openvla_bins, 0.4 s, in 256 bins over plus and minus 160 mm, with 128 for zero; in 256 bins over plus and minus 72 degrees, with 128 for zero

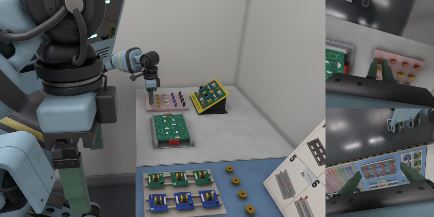R -100 81 325, 0 89 47, -10 -46 88, 110. L -58 -39 1182, 1 89 46, -13 -46 88, 14. Base. Camera 570, 1 -88 -47

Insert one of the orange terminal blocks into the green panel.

128 128 128 128 128 128 255 146 127 98 127 86 106 17 128 128 128
